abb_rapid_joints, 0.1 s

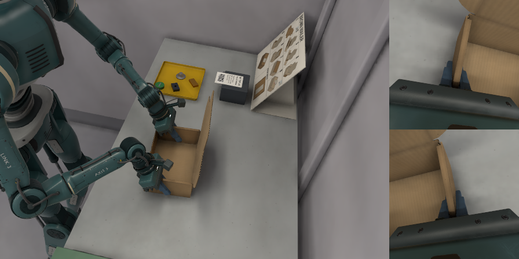R joints 17 21 -42 97 6 -73 45, 486 -140 26, 51 -1 -86, -3 -100 0, 9. L joints 28 22 -57 92 9 -71 55, 496 95 26, 53 -1 -85, -2 -100 0, 10. Torso joints 494. Base. Camera 552 -803 1016, 0 69 -72, 99 9 8
T_ROB_R: MoveAbsJ [17.2,21.4,-41.9,96.7,6.3,-73.0,45.3], vmax, fine, tool0;
T_ROB_R: g_MoveTo 9.1;
T_ROB_L: MoveAbsJ [27.6,21.7,-56.6,92.4,9.0,-71.2,55.3], vmax, fine, tool0;
T_ROB_L: g_MoveTo 9.9;
Set_torso [494.4];
Set_base [0.0,0.0,0.0];

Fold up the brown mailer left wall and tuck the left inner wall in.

T_ROB_R: MoveAbsJ [16.6,21.7,-42.1,97.0,5.1,-71.3,45.8], vmax, fine, tool0;
T_ROB_R: g_MoveTo 0.0;
T_ROB_L: MoveAbsJ [26.5,21.5,-57.2,89.7,7.6,-67.5,56.2], vmax, fine, tool0;
T_ROB_L: g_MoveTo 24.9;
Set_torso [492.5];
Set_base [0.2,-0.1,0.0];
